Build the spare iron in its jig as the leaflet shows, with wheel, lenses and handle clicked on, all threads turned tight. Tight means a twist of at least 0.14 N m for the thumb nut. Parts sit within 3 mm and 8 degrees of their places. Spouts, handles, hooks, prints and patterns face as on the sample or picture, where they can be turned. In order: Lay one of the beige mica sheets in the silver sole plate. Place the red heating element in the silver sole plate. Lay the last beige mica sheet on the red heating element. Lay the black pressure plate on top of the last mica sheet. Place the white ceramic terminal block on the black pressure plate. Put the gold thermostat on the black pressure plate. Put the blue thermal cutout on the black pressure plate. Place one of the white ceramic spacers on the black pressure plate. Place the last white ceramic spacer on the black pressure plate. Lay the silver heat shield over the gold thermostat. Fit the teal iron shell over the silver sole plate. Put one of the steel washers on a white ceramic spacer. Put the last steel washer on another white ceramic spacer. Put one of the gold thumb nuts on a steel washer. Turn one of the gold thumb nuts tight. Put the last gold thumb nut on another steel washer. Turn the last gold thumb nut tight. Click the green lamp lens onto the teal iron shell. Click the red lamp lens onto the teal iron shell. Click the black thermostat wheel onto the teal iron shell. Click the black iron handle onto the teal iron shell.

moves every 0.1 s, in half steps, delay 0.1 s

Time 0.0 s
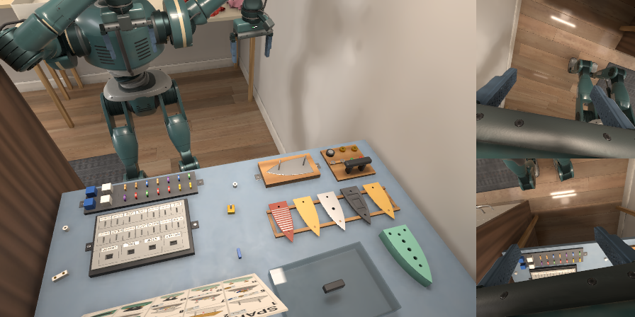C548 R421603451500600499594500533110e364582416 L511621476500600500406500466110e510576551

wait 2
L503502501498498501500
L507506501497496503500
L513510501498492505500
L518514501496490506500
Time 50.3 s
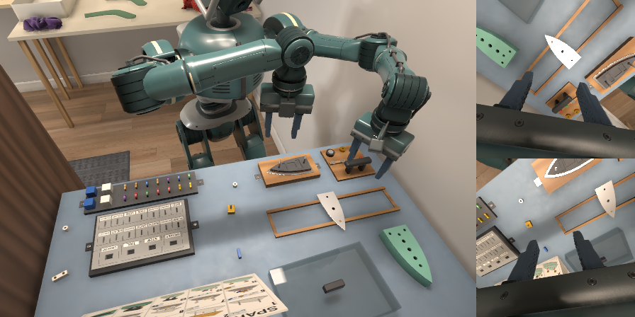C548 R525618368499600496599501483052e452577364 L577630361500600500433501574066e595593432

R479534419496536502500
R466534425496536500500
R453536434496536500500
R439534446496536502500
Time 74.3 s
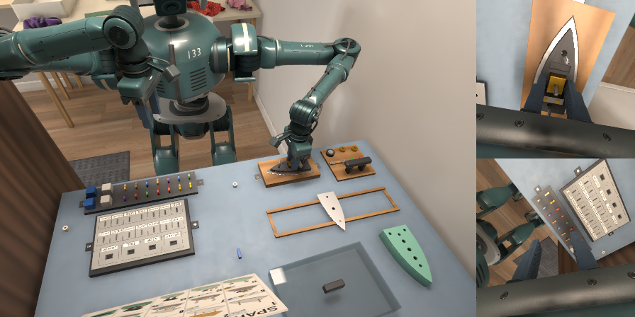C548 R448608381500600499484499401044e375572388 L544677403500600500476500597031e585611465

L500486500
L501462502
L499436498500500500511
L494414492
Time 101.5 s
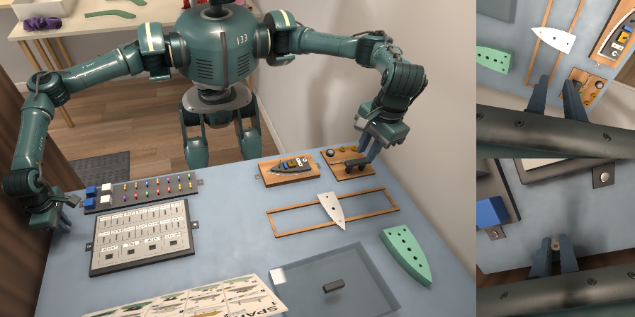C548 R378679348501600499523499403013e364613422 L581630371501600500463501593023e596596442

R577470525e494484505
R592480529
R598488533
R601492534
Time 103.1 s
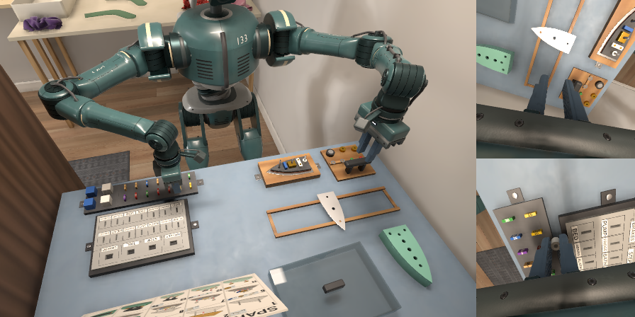C548 R460669375501600499523499403013e389609398 L581630371501600499463501593023e596596442

R598492533e581496461 Le501500502
R597492531e584494467
R597492531
R598492533
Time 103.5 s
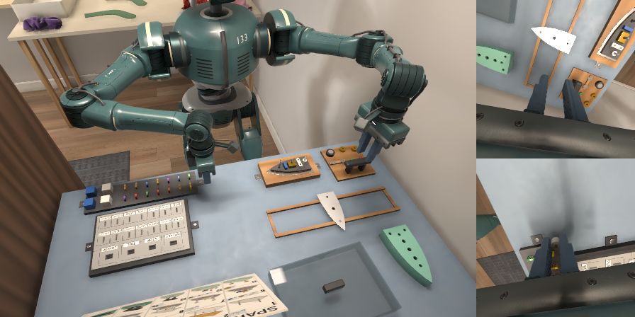C548 R484667384501600499523499403013e408608390 L581631371501600500463501593023e596596442

R598494533
R597494531
R597492531
R599492530
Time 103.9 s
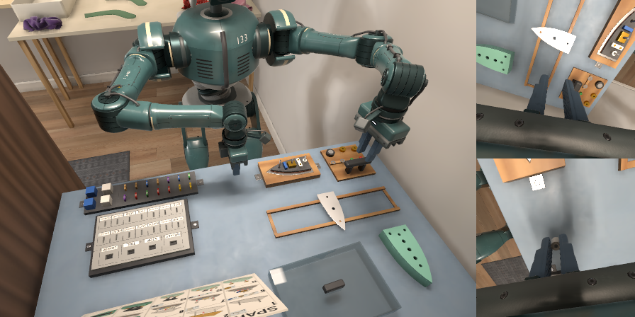C548 R503666390500600499523499403013e430608388 L581630371501600500463501593023e596596442

R599492530
R595492532500498500500
R591492531
R574494524
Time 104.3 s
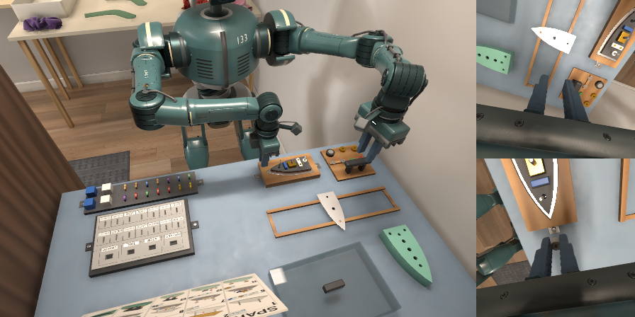C548 R527664398500600500524500403013e452608392 L581630371501600500463501593023e596596442

R551496516
R526498508
hold
hold
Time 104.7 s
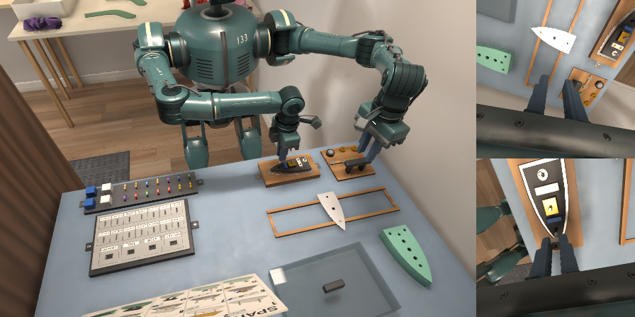C548 R534663401500600500524499403013e459608395 L581630371501600500463501593023e596596442

hold
R500500500
hold
R500504500
R502512499502502499500
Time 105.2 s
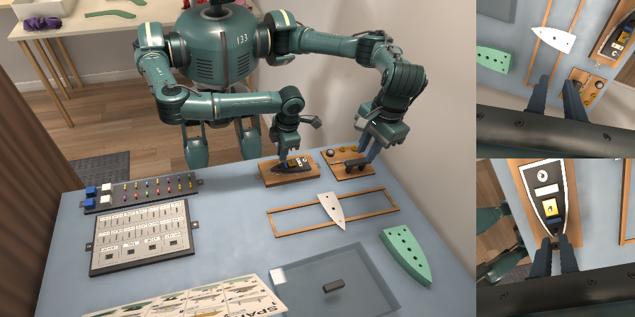C548 R534663401501600500524499403013e459608395 L581630371501600500463501593023e596596442

R502518499
R500516500
R500510500
hold
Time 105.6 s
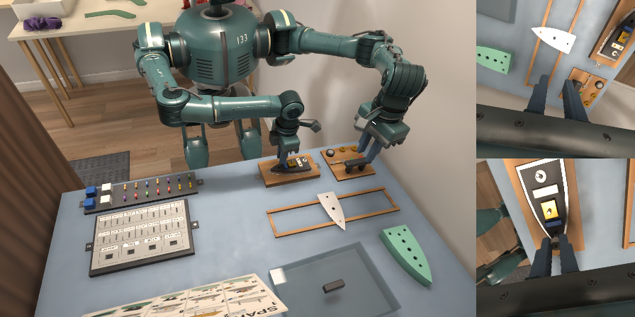C548 R535667401501600500523500403013e459610395 L581630371501600500463501593023e596596442

R500502500
hold
hold
R500512500
R500526500
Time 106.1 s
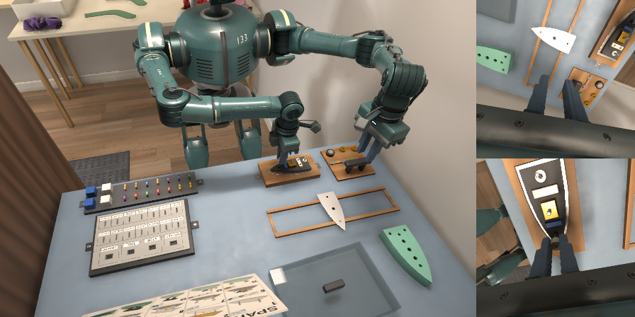C548 R535669401501600500523500403013e459610395 L581630371501600500463501593023e596596442

R500532500
R500528500
R500522500
R500514500
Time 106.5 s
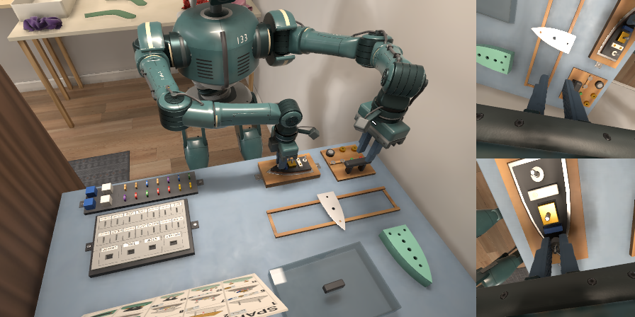C548 R535674401501600500523500403013e459613395 L581630371501600500463501593023e596596442

R500506500
hold
hold
R500502500501500502510
hold
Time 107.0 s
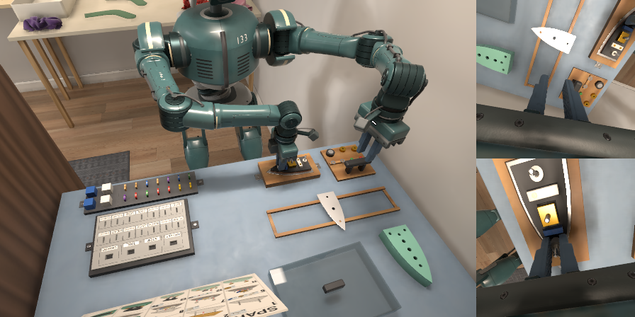C548 R535675401500600501523500403018e459614395 L581630371501600500463501593023e596596442

R500502500500500500500
hold
R500486500 L498504501500496500500
R500464500 L497514499500488500500
